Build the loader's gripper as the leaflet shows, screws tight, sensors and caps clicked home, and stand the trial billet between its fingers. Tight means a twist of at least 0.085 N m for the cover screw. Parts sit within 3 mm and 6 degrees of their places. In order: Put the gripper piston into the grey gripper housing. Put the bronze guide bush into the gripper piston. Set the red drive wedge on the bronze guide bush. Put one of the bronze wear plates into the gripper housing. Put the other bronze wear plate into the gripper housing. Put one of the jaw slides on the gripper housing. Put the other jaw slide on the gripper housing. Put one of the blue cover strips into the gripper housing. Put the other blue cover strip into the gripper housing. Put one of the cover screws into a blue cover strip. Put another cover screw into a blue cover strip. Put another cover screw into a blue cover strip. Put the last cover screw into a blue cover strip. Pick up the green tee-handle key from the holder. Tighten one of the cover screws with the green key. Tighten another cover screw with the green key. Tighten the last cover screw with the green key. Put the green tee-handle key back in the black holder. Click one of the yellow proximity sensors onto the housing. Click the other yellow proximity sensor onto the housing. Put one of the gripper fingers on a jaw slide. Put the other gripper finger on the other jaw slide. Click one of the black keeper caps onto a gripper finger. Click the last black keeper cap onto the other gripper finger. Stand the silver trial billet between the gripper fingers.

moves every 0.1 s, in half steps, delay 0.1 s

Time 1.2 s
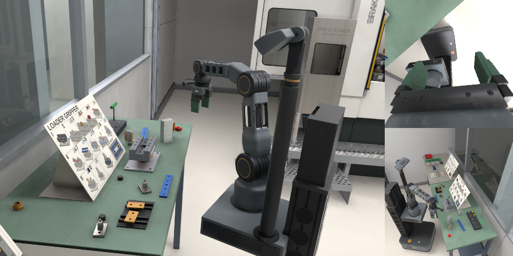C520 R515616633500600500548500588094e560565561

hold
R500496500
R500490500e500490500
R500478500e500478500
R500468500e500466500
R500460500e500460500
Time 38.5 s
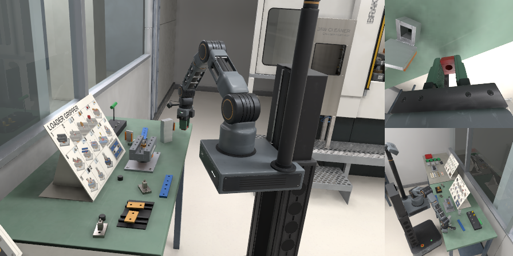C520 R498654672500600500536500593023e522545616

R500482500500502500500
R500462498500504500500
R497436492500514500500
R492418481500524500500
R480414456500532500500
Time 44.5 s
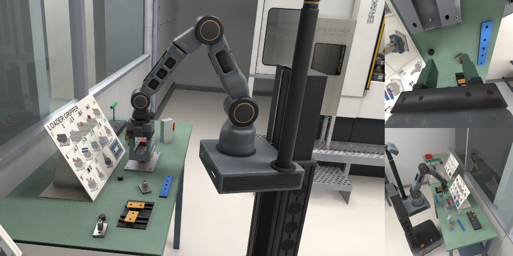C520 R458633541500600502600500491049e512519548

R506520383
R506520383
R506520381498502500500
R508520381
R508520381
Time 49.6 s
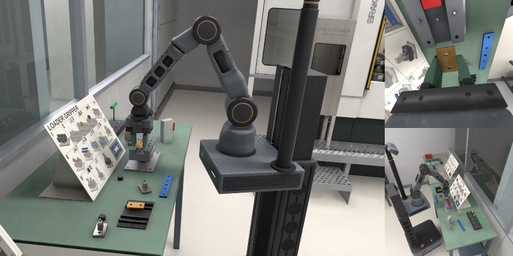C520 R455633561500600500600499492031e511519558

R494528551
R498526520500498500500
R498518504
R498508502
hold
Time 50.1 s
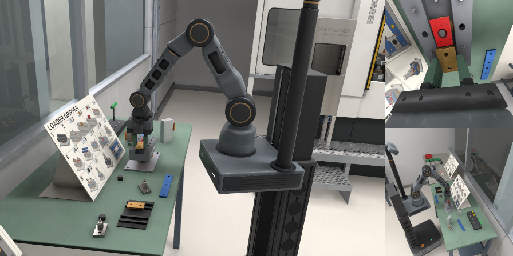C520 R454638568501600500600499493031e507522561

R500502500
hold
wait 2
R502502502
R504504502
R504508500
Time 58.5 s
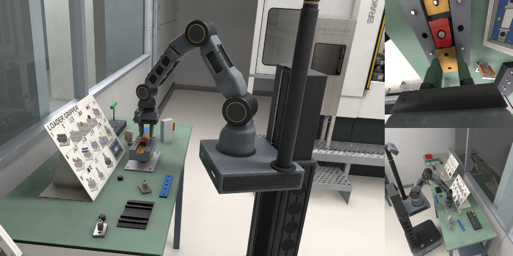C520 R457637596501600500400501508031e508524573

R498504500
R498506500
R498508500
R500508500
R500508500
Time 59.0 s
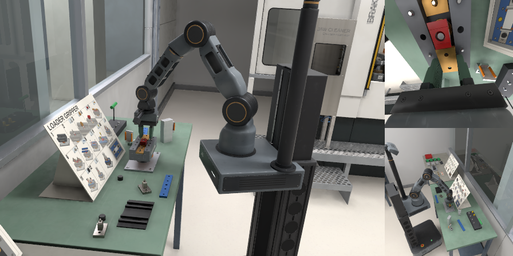C520 R457639596501600500400501508031e507525574

R500508500500500500510
R500504500500500500506
hold
hold
hold
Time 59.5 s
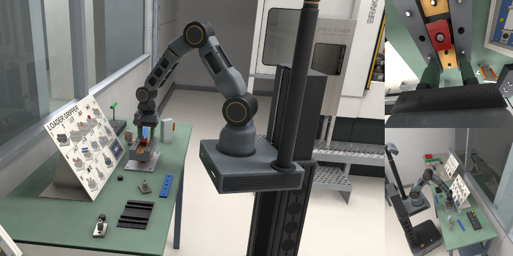C520 R457640596501600500400501508037e506525574

hold
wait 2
R500484500
R501466494500498498497
R505458463500492500500
R510462427500484500500
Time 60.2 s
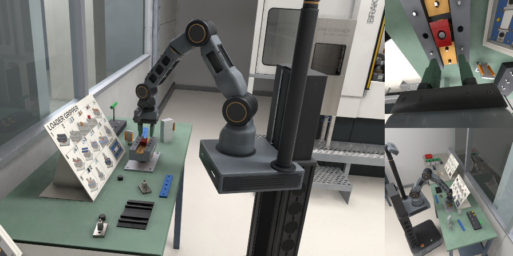C520 R457634593501600500400501506035e510522571

R513478400500478500500
R514494386500476500500
R516506380500474500500
R515510378498472500500
R515512378498472500500
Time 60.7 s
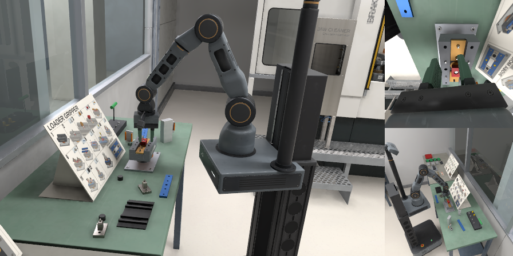C520 R460632562501600501402501483034e515518558

R516516380498474500500
R516522382500474500500
R516528384500474500500
R513538398498474500500
R509546421498478500500
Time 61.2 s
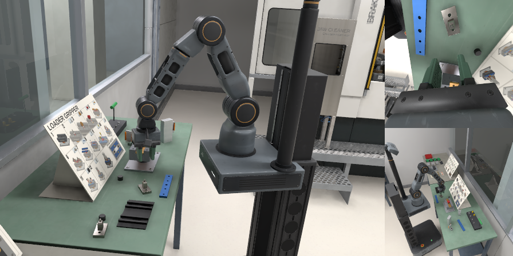C520 R464639532500600501409501459034e512520545

R506542453498488498500
R502534480498496500500
R499520494498498500500
R500510498
hold
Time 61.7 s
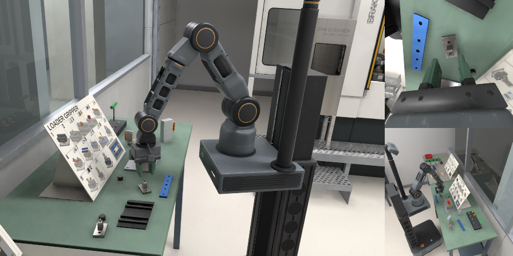C520 R465647525501600500411501454034e507524540

hold
hold
R500514498500500502496
R497530494
R497542494
R498544496
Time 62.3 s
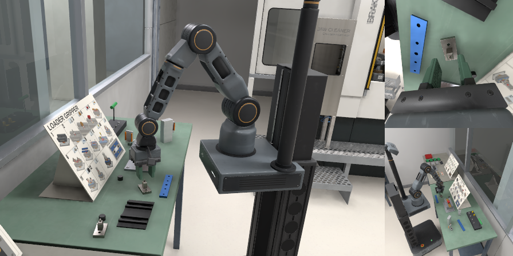C520 R465651524500600500411500454034e503528538

R500536498
R500522500
R500510500
hold
hold
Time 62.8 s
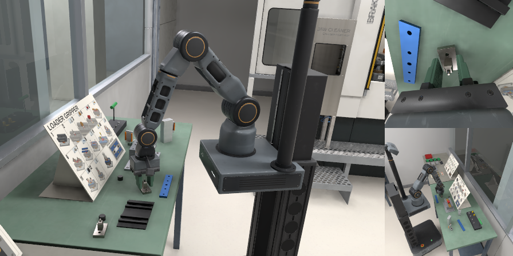C520 R464658524500600500411500454030e499531536

R500500500500502500476
hold
hold
hold
hold
hold
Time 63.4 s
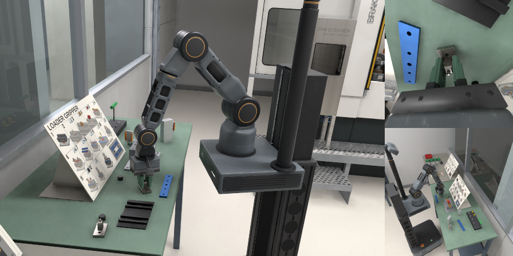C520 R464658524500600500411500455014e499531536

hold
hold
R500482500
R500460500500504500500
R502432500500512500500
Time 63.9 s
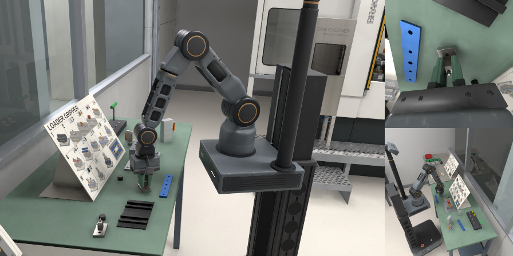C520 R464654524500600500410500456014e502529537

R501412506500520500500
R493414535500526500500
R484428570500530500500
R476452596500532500500
R474470611500530500500
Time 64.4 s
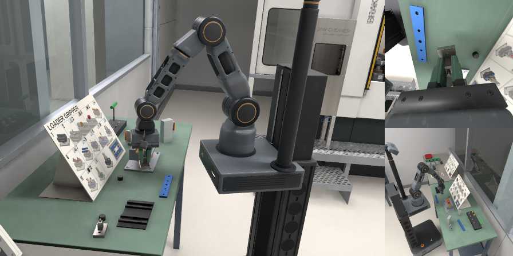C520 R462634537500600500402500479014e514518548

R472478617500530500500
R472480617502530500500
R473484609502528500500
R478492592502524500500
R485508558502514500500
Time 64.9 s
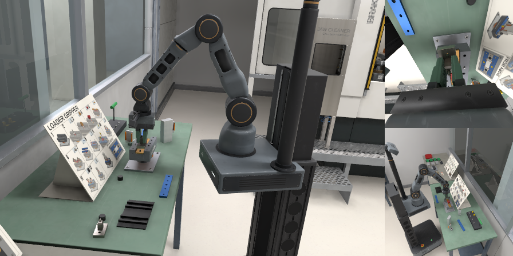C520 R455630566500600500400500505014e514518559

R494522525500506500500
R499520506500502500500
R500508502
hold
R500500500
hold
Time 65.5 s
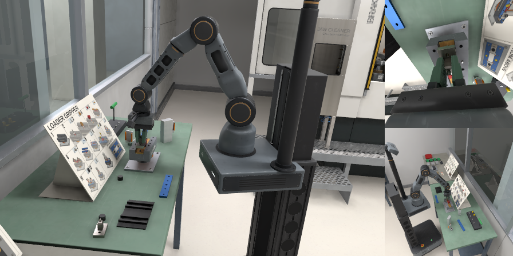C520 R455633569500600500400500508014e511520561

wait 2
R500502500
R500504500
R500506500
R500508500
R500508500
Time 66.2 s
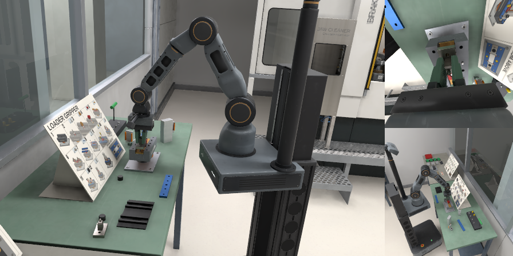C520 R455635569500600500400500508014e510521561

R500508500
R500510500
R500510500
R500508500
R500508500500500500511
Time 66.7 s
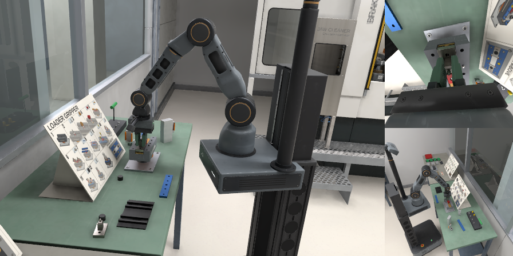C520 R455638569500600500400500508014e508522561

hold
hold
hold
hold
hold
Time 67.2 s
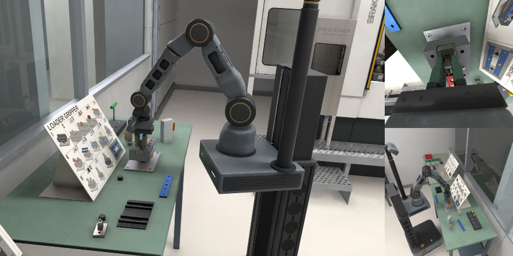C520 R455638569500600500400500508024e507522561

hold
hold
R500484500
R500464498
R499444494
R498438482500500500510
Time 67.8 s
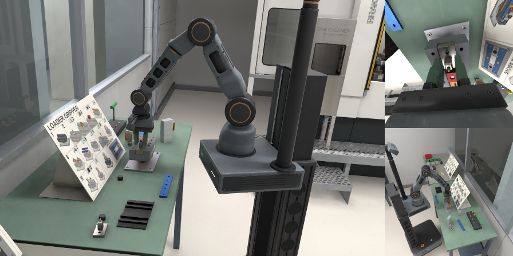C520 R455633569500600500400500508025e512519561

R493450448500498500500
R490470413
R486492391500496500500
R486508385500496500500
R486516383
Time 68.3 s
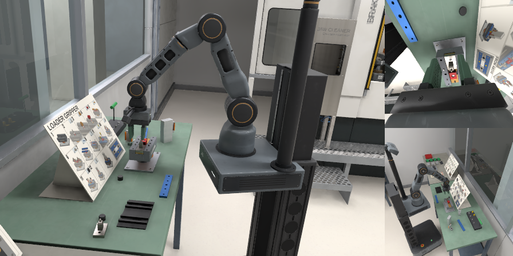C520 R452624549500600501400500505035e515518552

R486518383498496500500
R486518383
R486518385500496500500
R486518383500496500500
R486518383498496500500
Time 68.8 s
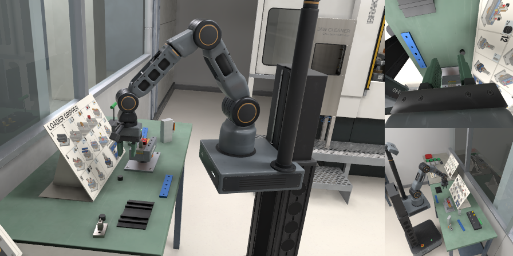C520 R448629518500600501400500502035e508524538

R484518385498496500500
R484516385498496500500
R484516383
R486518383498496500500
R486520383
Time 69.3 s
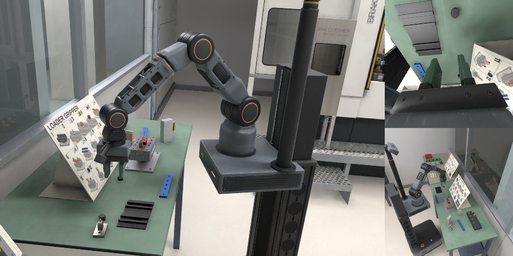C520 R444633486500600501400500499035e501536522

R486524389500496500500
R488540411
R490554437
R493550466
R497536488
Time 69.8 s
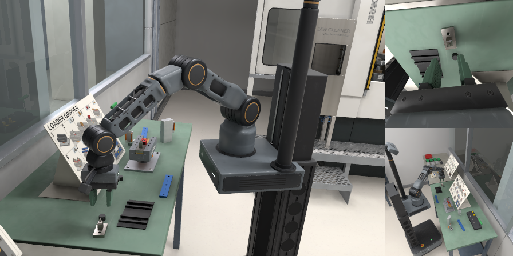C520 R440643462500600501400500496035e497552510

R498520500
R498510500
R498504500
R500502500
hold
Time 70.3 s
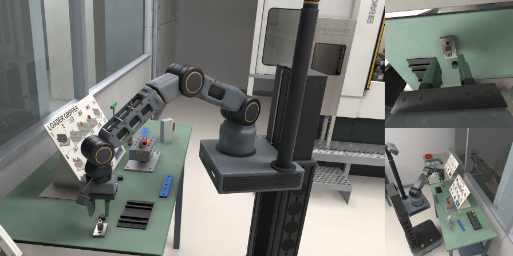C520 R440647462500600501400500496035e496554509

R500500500500498500500
hold
hold
R500514500498500500496
R500530500
